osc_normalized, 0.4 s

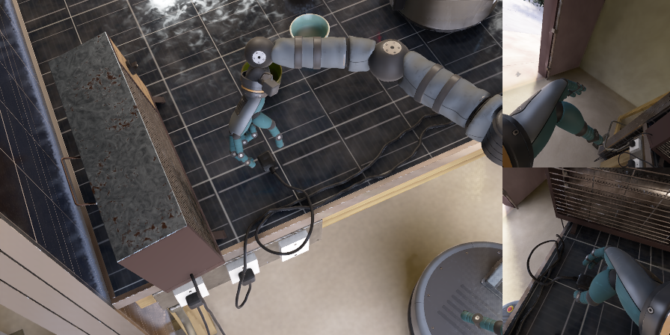R 324 -573 880, -7 54 -84, 91 -31 -27, 59, tips 15 10 124, 23 83 125, 6 84 125, -10 40 66, -21 39 60. L 430 -19 1057, 47 -73 -49, -86 -51 -6, 96, tips 15 12 123, 21 -106 124, 4 -106 125, -13 -107 122, -28 -104 102. Camera 745 -59 2016, -29 -39 -88, -71 70 -8

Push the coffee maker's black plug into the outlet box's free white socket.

[-0.008, -0.019, -0.171, 0.002, 0.020, 0.001, 0.04, 0.001, 0.002, 0.000, 0.000, -0.009, 0.000, 0.000, -0.009, 0.000, 0.000, 0.000, -0.008, -0.009, 0.000, 0.000, 0.000, 0.000, 0.000, 0.000, 0.000, 0.000, -1.00, 0.000, 0.000, 0.000, 0.000, 0.000, 0.000, 0.000, 0.000, 0.000, 0.000, 0.000, 0.000, 0.000, 0.000, 0.000]
